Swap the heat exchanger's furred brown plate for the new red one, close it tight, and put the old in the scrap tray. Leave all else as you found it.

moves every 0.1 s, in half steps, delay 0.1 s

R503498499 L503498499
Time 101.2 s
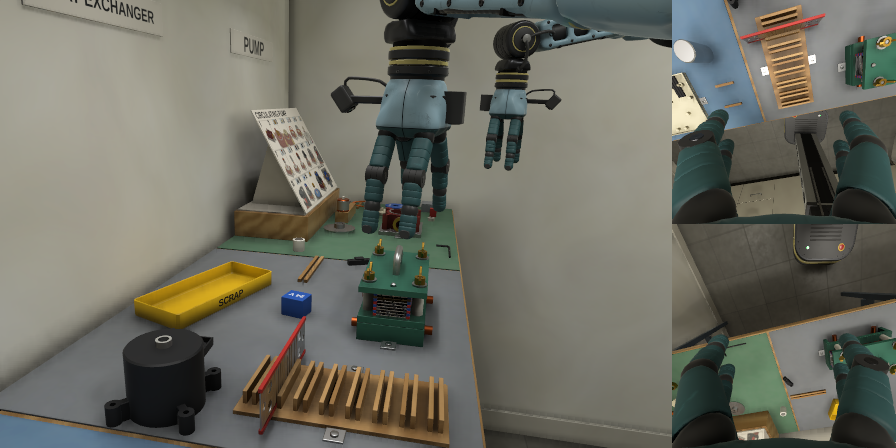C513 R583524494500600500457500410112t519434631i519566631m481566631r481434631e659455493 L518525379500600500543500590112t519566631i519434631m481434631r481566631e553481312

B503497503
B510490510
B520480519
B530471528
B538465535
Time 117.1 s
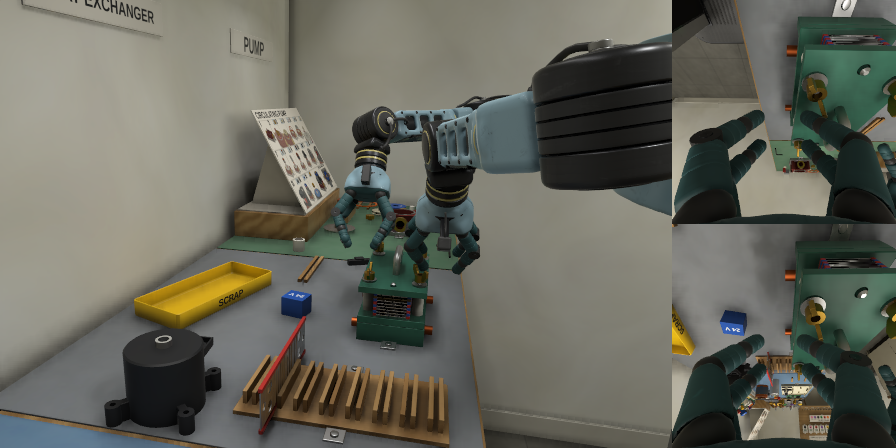C513 R514558463489587451598500479033t519472631i519521630m481528631r481472631e584507529 L542558441511587549402500521036t518525630i519472631m481472631r481528631e546499339

R533502528i500509502 L471500470t500505501
R523500541i500509501 L482500458
R509500549i500507501 L497500452
R495498550i500505501 L511500449
R480498544 L524498454
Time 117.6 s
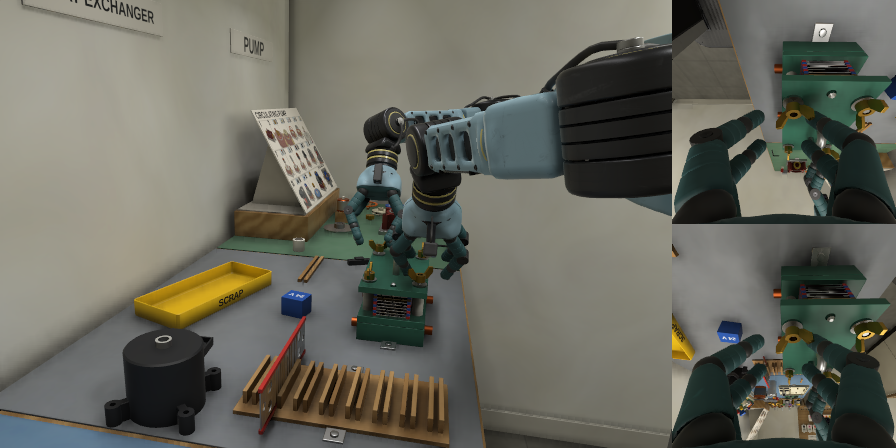C513 R518558470489587451598500479043t519472631i519532631m481528631r481472631e590507535 L537558434511586549402500521042t518530632i519472631m481472631r481528631e548499334

R470498533i500499500 L532498463t501499500
R464498519 L540498479
R461498504i500495499 L543500497t501497499
R464498487i500493499 L541500514t500496499
R471498470i500491499 L532500529t500495499
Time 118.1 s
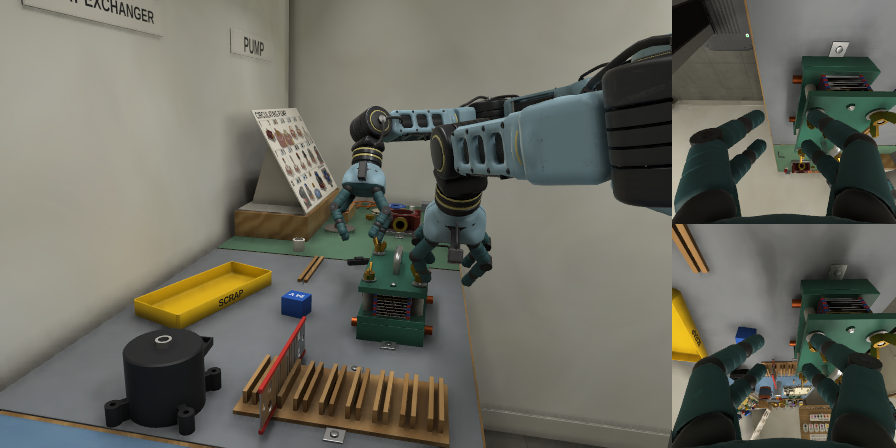C513 R511558475490587451598499479047t519472631i519535632m481528631r481472631e588507533 L544558429510586549402500521043t519531631i519472631m481472631r481528631e552499327

R484498459i500491499 L520498541
R496498450i500491498 L509498549t500496499
R512498450i500494499 L495498550t499498500
R524498454 L482498545e476498546
R535498467 L470498533
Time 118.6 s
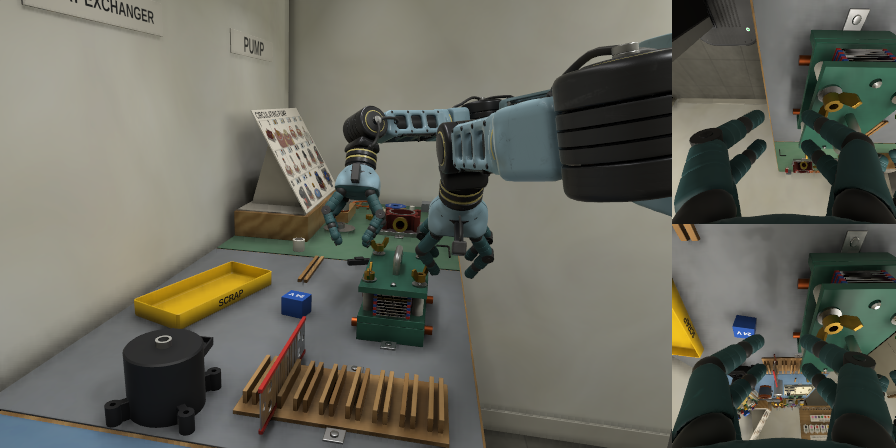C513 R509558466490587451598500479035t519472631i519524630m481528631r481472631e583507528 L546558438511587549402501521037t519525630i519472631m481472631r481528631e548500334

R541500480i500503501 L463498521t500503501
R543500497i500505501 L462500502t500503501
R539500513i500505501 L465500485
R532498529 L474498469
R521498540 L485498457t500501500
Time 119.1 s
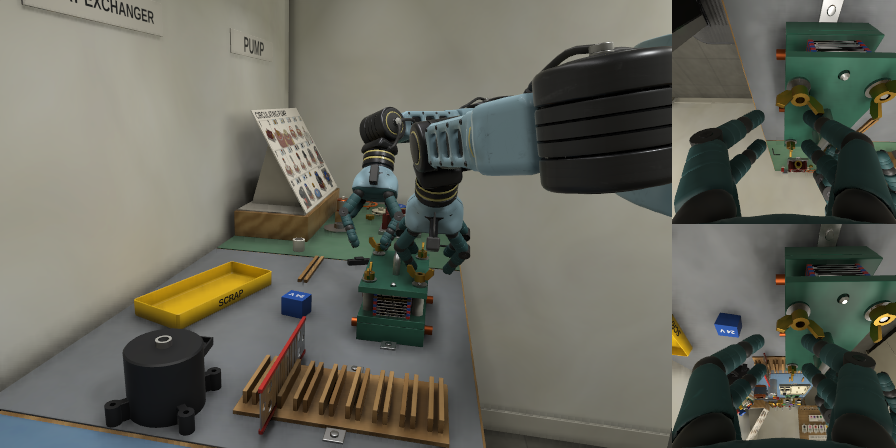C513 R517558464489587451598500479038t519472631i519526631m481528631r481472631e587508532 L538558440511586549402501521039t518527631i519472631m481472631r481528631e546500339

R506498547i500502500 L500498452
R492498546i500501500 L511500451
R489500535508500498500 L515500465492500502500
R498502515521500496500 L507502483479500504500
R508502498533500494500 L496504500467500506500
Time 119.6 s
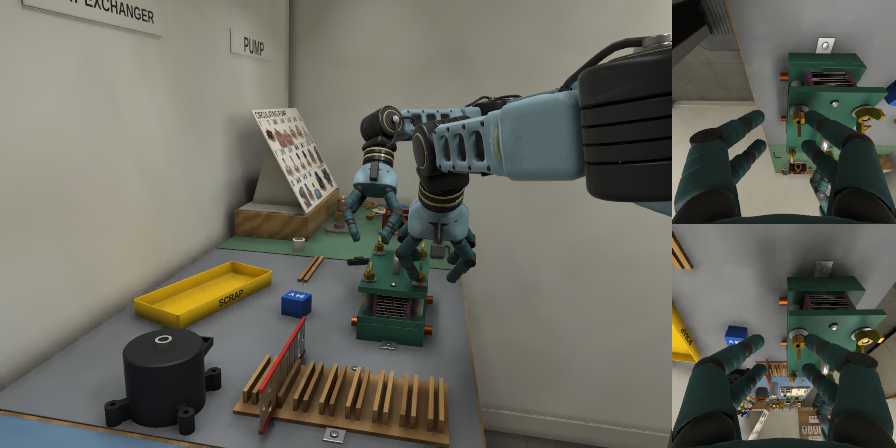C513 R517558473490588453598500479040t519472631i519528631m481528631r481472631e591507535 L538558431510588547402500521040t518528631i519472631m481472631r481528631e550499331

R514504492540500490500 L489504508458500509500
R515504490542500491500 L487504511457500510500
R516504488542500491500e456474464 L487504511457500510500
R517504486542500491500e457472462 L487504511458500509500
R517504486542500491500e457476458 L488502509458500509500e475474589
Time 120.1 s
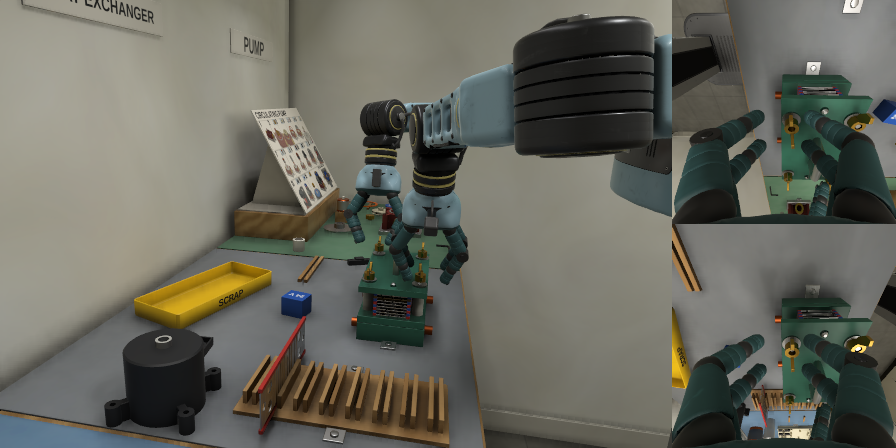C513 R520560472496598481598500479040t519472631i519528631m481528631r481472631e584503530 L535560432504598519402500521040t518528631i519472631m481472631r481528631e543494344

R513502489536500493500 L492502507466500508500e485480576
Le492488546
L499500502
hold
hold
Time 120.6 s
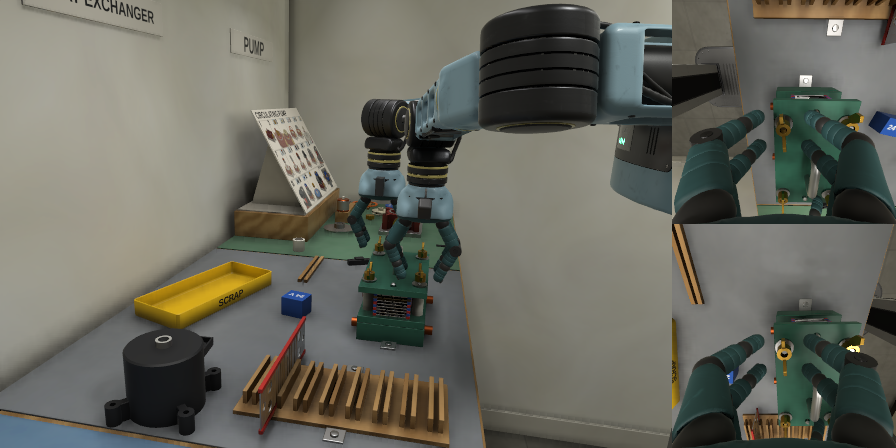C513 R521560471500600500598500479040t519472631i519528631m481528631r481472631e577499524 L534560433501600500402501521040t518528631i519472631m481472631r481528631e540491357

hold
Rt500505500i500495500m500496500r500504500 Lt500494500i500504501m500504501r500496501
hold
Rt500505500i500495500m500496500r500504500 Lt500494499i500504500m500504500r500496500
Rt500505500i500495500m500496500r500504500 Lt500494500i500505500m500505500r500495500
Rt500504500i500495500m500496500r500504500 Lt500495500i500506500m500506500r500494500
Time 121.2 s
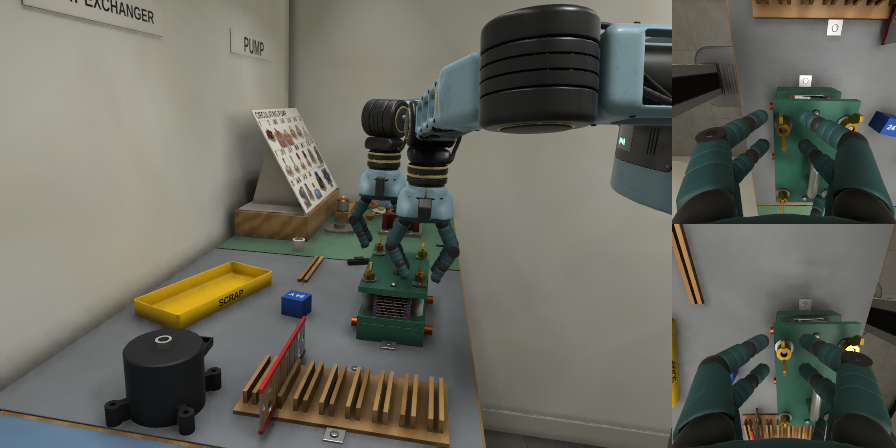C513 R521560471500600500598500479029t519477631i519523631m481524631r481476631e577499524 L534560433501600501402500521030t518522631i519476631m481476631r481524631e540491357

Rt500504500i500495500m500496500r500504500 Lt500495500
Rt500504500i500495500m500496500r500504500 Lt500495500i500505500m500505500r500495500
Rt500504500i500495500m500496500r500504500 Lt500495500i500505500m500505500r500495500
Rt500504500i500495500m500496500r500504500 Lt500495500i500505500m500505500r500495500
Rt500504500i500495500m500496500r500504500 Lt500495500i500505500m500505500r500495500
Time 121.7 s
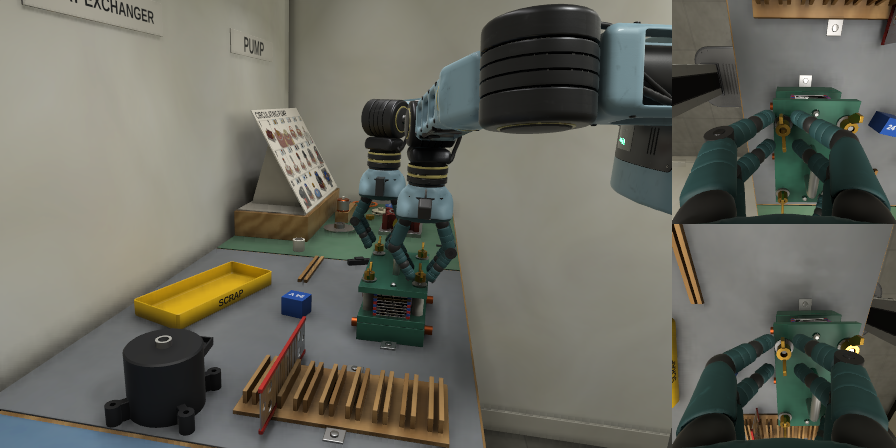C513 R521560471500600500598500479016t519484631i519516631m481518631r481481631e577499524 L534560433501600501402500521014t518514631i519484631m481484631r481516631e540491357

Rt500504500i500495500m500496500r500504500 Lt500495500i500505500m500505500r500495500
Rt500504500i500495500m500496500r500504500 Lt500495500i500505500m500505500r500495500
Rt500504500i500495500m500496500r500504500 Lt500495500i500505500m500505500r500495500
Rt500504500i500495500m500496500r500504500 Lt500496500i500506500m500505500r500495500
Rt500505500i500495500m500496500r500504500 Lt500500499i500501500m500505500r500495500
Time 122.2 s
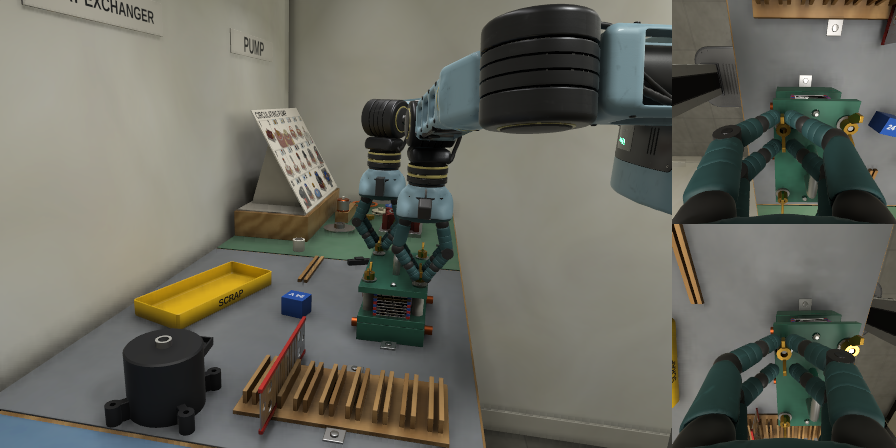C513 R522560471500600500598500479003t519490631i519509631m481513631r481487631e577499524 L534560433501600501402500521001t518507632i519489632m481490631r481510631e540491357

Rt500499500i500501500m500496500r500504500 Lt500497498i500505497m500504498r500496498
Rt500499500i500501500m500496501r500504501 L503500499t500492496i500511494m500509495r500491495
R503500499m500496500r500504500 Lt500488495i500516492m500515492r500485492
Rt500502500i500497499m500499500r500501500 Li500517492m500516492r500485492
Rt500506498i500491497m500494497r500506497
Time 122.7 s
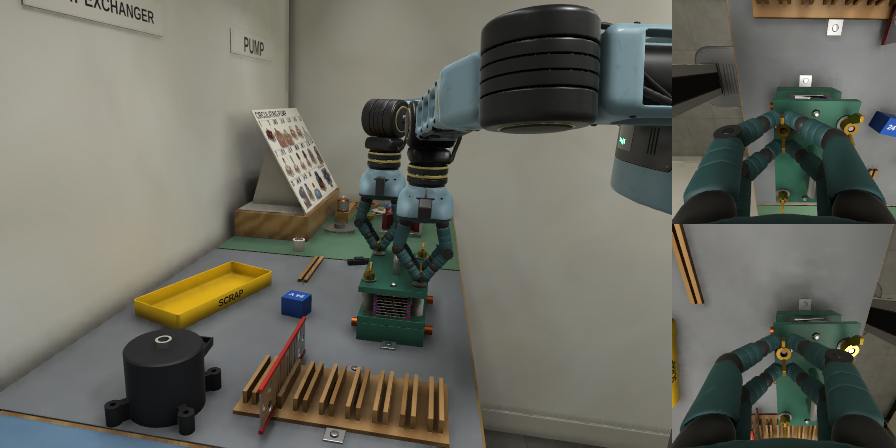C513 R522560471500600500598500479003t519490631i519509632m481509631r481491631e577499524 L534560433501600501402500521000t518506631i519491631m481492631r481508631e540491357

Rt500509496i500485494m500488494r500512494
Rt500511495i500483492m500485492r500515492
Rt500510495
Ri500485492
hold
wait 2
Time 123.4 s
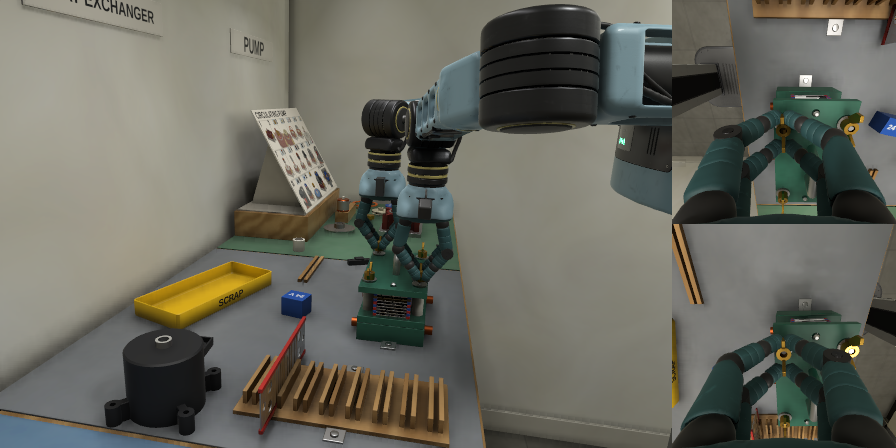C513 R522560471500600500598500479000t519492631i519507631m481507630r481493630e577499524 L534560433501600501402500521000t518506631i519491631m481492631r481507631e540491357

hold
R503494499 L503494499
R503486499 L503486499
R497466501 L505468496
R489442503 L507444488
R465438505 L520440465
R431456512 L535456435
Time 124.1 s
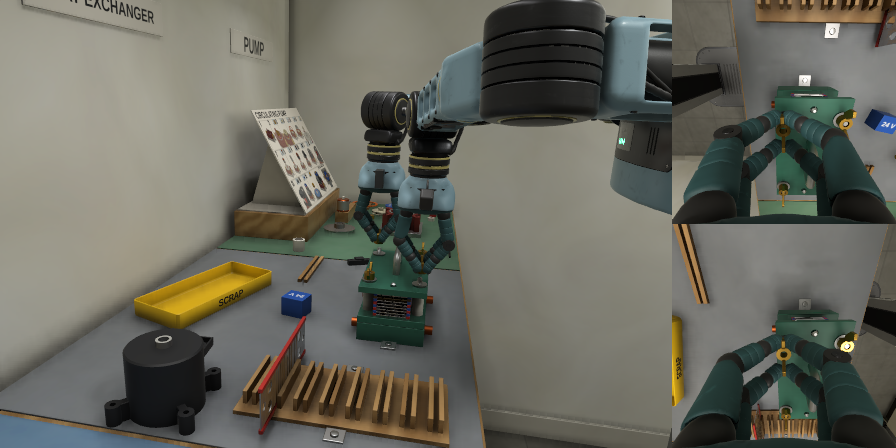C513 R521555472500600500598500479000t519492631i519507631m481507630r481493630e577497524 L534555432500600501402500521000t518506631i519491631m481492631r481507631e540489356

R406488516 L546488409
R395516519 L550518399
R411548516 L544550414498500499500
R440580512 L531582444e515528460
R470604508 L520604472
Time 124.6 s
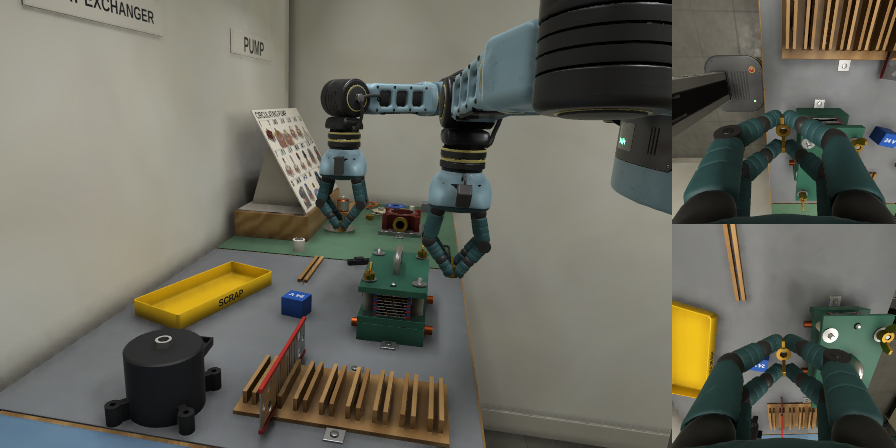C513 R502553475501600499598499479000t519492631i519507631m481507630r481493630e569496511 L542554415500600501402500521000t518506631i519491631m481492631r481507631e545488339

R490618506 L510616490
R498616503 L505612498
R502606501 L504600500
R504584500 L503578499
R504556500 L503554499
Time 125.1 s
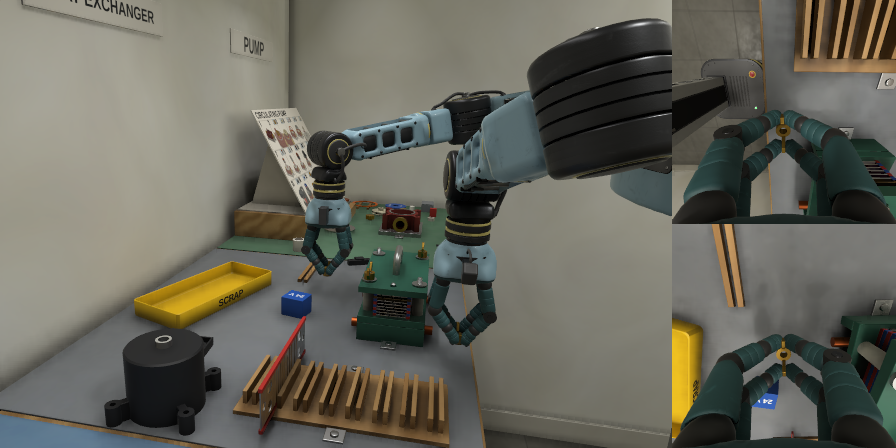C513 R498577476501600499598499479000t519492631i519507631m481507630r481493630e568506503 L544578411501600500402501521000t518506631i519491631m481492631r481507631e546498339

R504530500 L503530499
hold
hold
L502500501
Ri500484491
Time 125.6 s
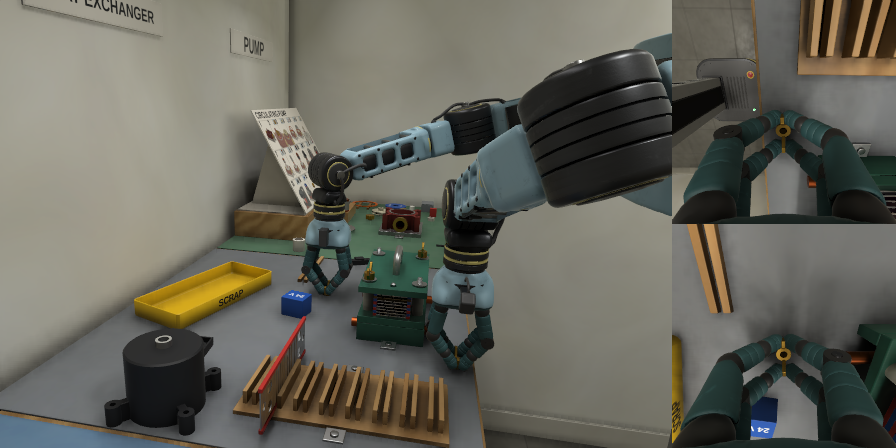C513 R498585476500600500598500479000t519492631i519507631m481507630r481493630e568510500 L545585411500600500402500521000t518506631i519491631m481492631r481507631e545501340

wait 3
R503498502
L502500501
hold
hold
Rt500505498i500492496m500493497r500507497 L502498501t500495498i500509497m500508497r500493497
Rt500499500i500499500m500499500r500499500 Lt500499500i500499500m500499500r500500501
Rt500498500i500502500m500502500r500498500 Lt500502500i500498500m500498500r500502500
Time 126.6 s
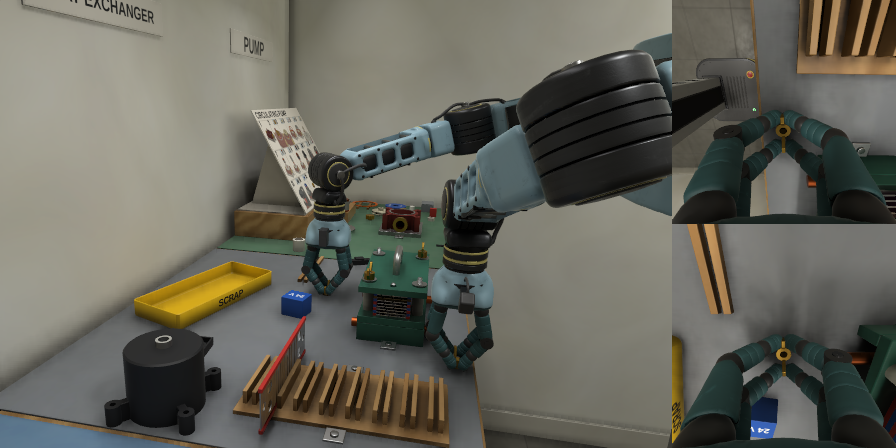C513 R498585476500600500598500479000t519492631i519507631m481508630r481492631e568510501 L544585411500600500402500521000t518506631i519490631m481492631r481508631e545501340

R504492500t500496500i500504500m500504500r500496500 L503494499t500504500i500496500m500496500r500504500
R503470502t500490500i500512500m500511500r500490500 L503472499t500512499i500491499m500490499r500510499
R502440501t500482500i500520500m500519500r500482500 L502444501t500521500i500481500m500481500r500520500
R503406499i500516500m500516500 L502414501t500517500i500486500m500484500r500516500e501456487
R505386498r500490500 L502392501
